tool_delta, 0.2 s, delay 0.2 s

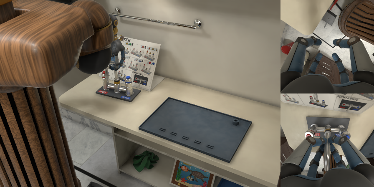R -210 881 1679, -2 100 -1, 33 -1 -95, 12, tips 0 -14 179, 16 1 179, 0 17 178, -16 0 179. L -535 791 1470, 0 100 0, 77 0 -63, 60, tips 0 40 179, 39 0 179, 0 -40 179, -40 0 179. Base. Camera 1067, -3 54 84, 100 6 0

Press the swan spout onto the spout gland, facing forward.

R500500498499500500488t500525483i464499474m500467476r536500474 L502499500500500500499i500500500m500500500r500500500 B500500500
